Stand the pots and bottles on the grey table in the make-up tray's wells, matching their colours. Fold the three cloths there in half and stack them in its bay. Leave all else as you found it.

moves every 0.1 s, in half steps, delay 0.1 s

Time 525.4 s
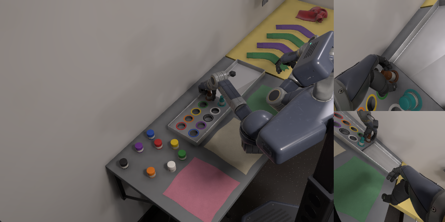C547 R622810590500600500422500562046t515516624i524577625m507577625r490540566l478539559e600797530 L526843595501600499548499412045t515484624i524423626m507423625r490459566l479460559e567803500

L500480498
L501478498
L501474498
L500470498t500504500i500496500m500496500
L500464498t500506500i500494500m500494500
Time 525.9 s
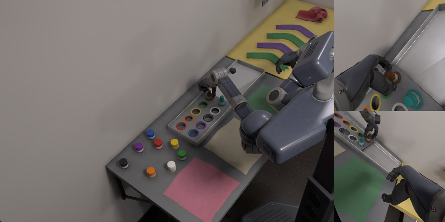C547 R622810590500600500422500562046t515516624i524577625m507577625r490540566l478539559e600797530 L526837595500600499548499412045t515484624i524423626m507423625r490460566l478461560e567802501

L499458496
L498452492
L494450483
L485460465500498500500
L477474448500494500500
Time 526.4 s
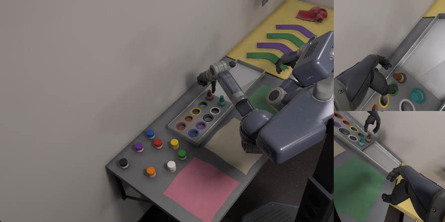C547 R622810590500600500422500562046t515516624i524577625m507577625r490540566l478539559e600797530 L525825593500600499549499413057t515489624i524417626m507417625r490460566l478461560e568799503

L471490433500492500500e511526477
L467500424500490500500e509530471
L465504418500490500500e504534468
L462504415500490500500
L459506409498488500500
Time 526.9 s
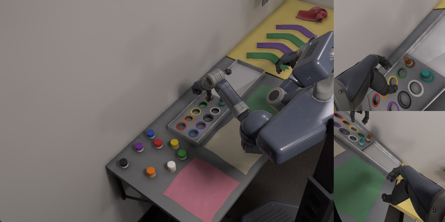C547 R622810590500600500422500562046t515516624i524577625m507577625r490540566l478539559e600797530 L516824573500600500556500417057t515489624i524417626m507417625r490460566l478461560e570807496

L459506407498488500500
L461506407500488500500
L460506405500488500500
L458506405498488500500
L459506407498488499500
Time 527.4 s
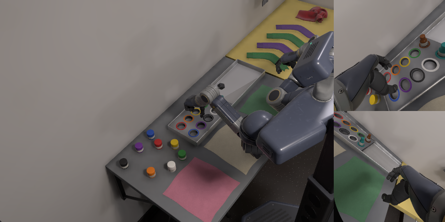C547 R622809590500600500422500562046t515516624i524577625m507577625r490540566l478539559e600797530 L505826548500600501565501424057t515489624i524417626m507417625r490460566l478461560e568817484

L461506409500490500500e493516471
L462504413500490500500e493516471
L465504418500490500500e487514474
L466504422500490500500
L470504429500490500500
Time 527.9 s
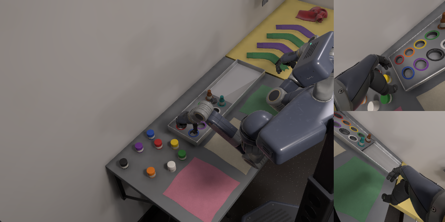C547 R622810590500600500422500562046t515516624i524577625m507577625r490540566l478539559e600797530 L494827524500600501572501431057t515489624i524417626m507417625r490460566l478461560e565822475

L474504434500492500500
L475504440
L477506448
L481510457
L487516462
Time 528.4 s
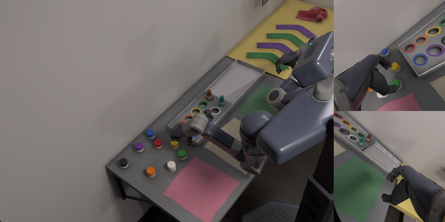C547 R622809590500600500422500562046t515516624i524577625m507577625r490540566l478539559e600797530 L487829508500600501575501434057t515489624i524417626m507417625r490460566l478461560e562825469

L491520473
L494522483
L498522492
L499520496
L501518498
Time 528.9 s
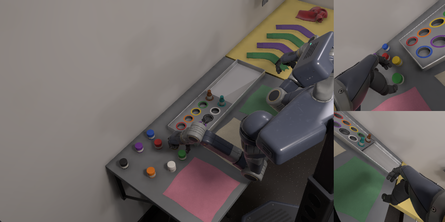C547 R622809590500600500422500562046t515516624i524577625m507577625r490540566l478539559e600797530 L485835503500600501575501434057t515489624i524417626m507417625r490460566l478461560e562827462

L502514500
L501508498
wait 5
L502500500
hold
L502498500
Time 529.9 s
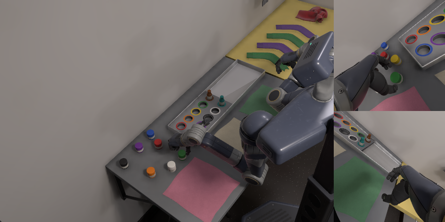C547 R622809590500600500422500562046t515516624i524577625m507577625r490540566l478539559e600797530 L485837503500600501575501434057t515489624i524417626m507417625r490460566l478461560e562828458

L502498500
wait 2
L501504498
L501508498
L501516498
L501522498498500500500
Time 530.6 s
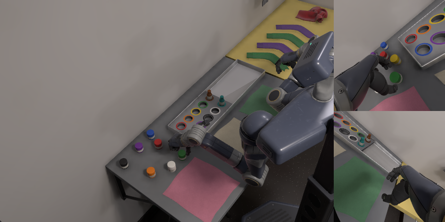C547 R622809590500600500422500562046t515516624i524577625m507577625r490540566l478539559e600797530 L485839503500600501575501434057t515489624i524417626m507417625r490460566l478461560e562828457

L501524498
L501524498
L501518498
L502512500
hold
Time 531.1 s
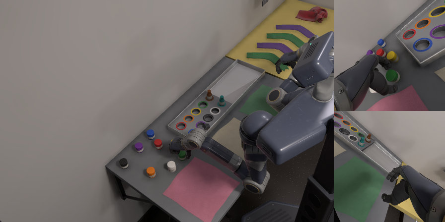C547 R622809590500600500422500562046t515516624i524577625m507577625r490540566l478539559e600797530 L485845503499600500575500434057t515489624i524417626m507417625r490460566l478461560e562829449

hold
L501498498
Lt500493500i500504500m500505500
hold
Li500504500m500505500
Lt500496500i500505500m500505500
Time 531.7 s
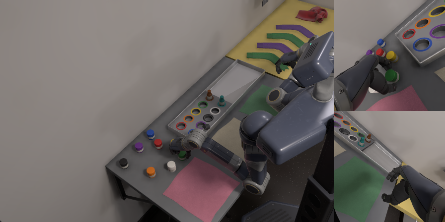C547 R622809590500600500422500562046t515516624i524577625m507577625r490540566l478539559e600797530 L485845503499600500575500434048t515484624i524420626m507421625r490460566l478461560e562829448

Lt500497500i500505500m500505500
Lt500497500i500506500m500505500
Lt500497500i500506500m500505500
Lt500497500i500506500m500505500
Lt500496500i500506500m500505500
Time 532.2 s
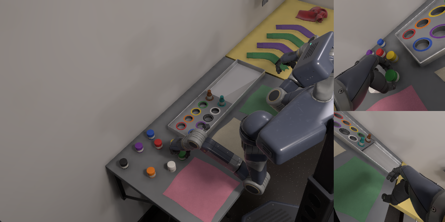C547 R622809590500600500422500562046t515516624i524577625m507577625r490540566l478539559e600797530 L485845503499600500575500434036t515479624i524428626m507428625r490460566l478461560e562829448

Lt499500500i500502500m500505500
Lt500497499i500503499m500501499r500500499
Lt501491498i499505498m499503498r500500497l501499498
Lt501484497i499507498m499504498
Lm500505498r500500497l501500497
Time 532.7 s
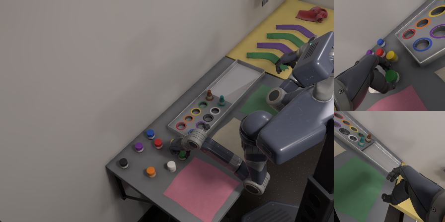C547 R622809590500600500422500562046t515516624i524577625m507577625r490540566l478539559e600797530 L485845503499600500575500434032t515479624i524431625m506431625r490459565l479461559e562829448

Li499507499m500506499r500500497l501500497
Li499508498
Lr500500497l500500498
Lr500500497l500500498
hold
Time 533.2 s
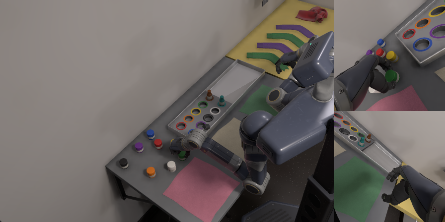C547 R622809590500600500422500562046t515516624i524577625m507577625r490540566l478539559e600797530 L485845503499600500575500434031t515478624i524431625m506431625r490460561l479461555e562829448

L502496500t502486497m500506498r500499497l500499498
L502490500
L501482498
L501478498r500499498l500499498
L502476500e507492544
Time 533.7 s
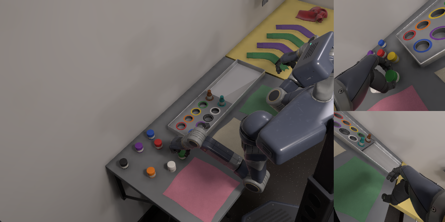C547 R622809590500600500422500562046t515516624i524577625m507577625r490540566l478539559e600797530 L485843503499600500575500434031t515478624i524431625m506431625r490459557l479460553e562829450

L502472500500500498500e504492549
L502464500r499498499l500499500e498490550
L500458498e494488553
L503454505500502500500e494486559
L508452517500504500500e493482562
